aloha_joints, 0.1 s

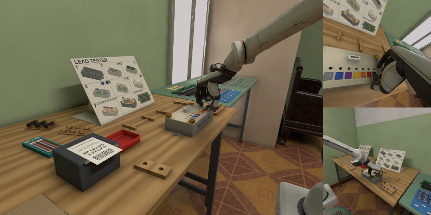R joints 37 -5 123 2 27 -18, 505 -291 54, 4 -2 -100, 84 -53 5, 13, tips 24 42 155, 25 91 156, 9 62 105, -14 57 94, -30 56 85. Torso joints 319. Base. Camera 255 512 317, 49 -82 -31, -85 -52 2
[0.645, -0.095, 2.150, 0.029, 0.464, -0.312, 0.09, 0.024, 0.042, 0.155, 0.025, 0.091, 0.156, 0.009, 0.062, 0.105, -0.014, 0.057, 0.094, -0.030, 0.056, 0.085, 0.319, 0.000, 0.000, 0.000]

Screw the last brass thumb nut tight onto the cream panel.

[0.689, -0.132, 2.189, 0.098, 0.468, -0.408, 0.08, 0.025, 0.043, 0.154, 0.025, 0.090, 0.156, 0.009, 0.062, 0.105, -0.014, 0.057, 0.093, -0.030, 0.056, 0.085, 0.319, 0.000, 0.000, 0.000]
